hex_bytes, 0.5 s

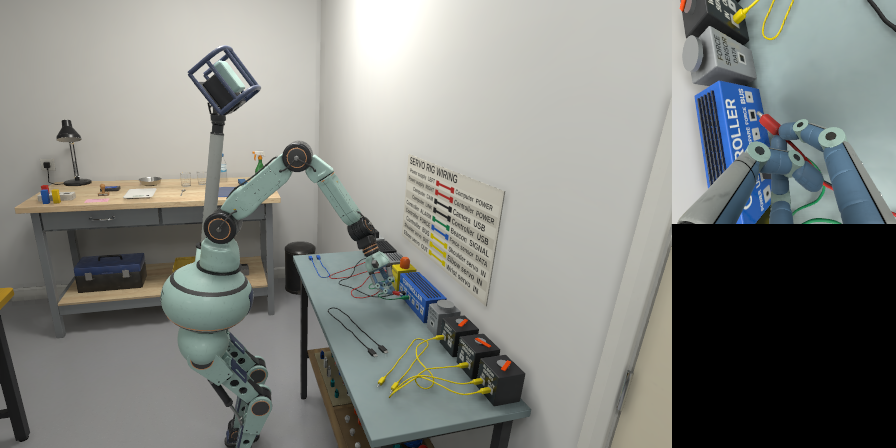R 220 708 1370, 46 81 -37, -67 59 45, 13, tips 0 28 102, 8 -2 141, -8 -2 142. Base. Camera 795, 1 32 95, 100 -3 0

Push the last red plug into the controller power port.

63C99F6D478D56F461E64800800800800800800800800800800800800
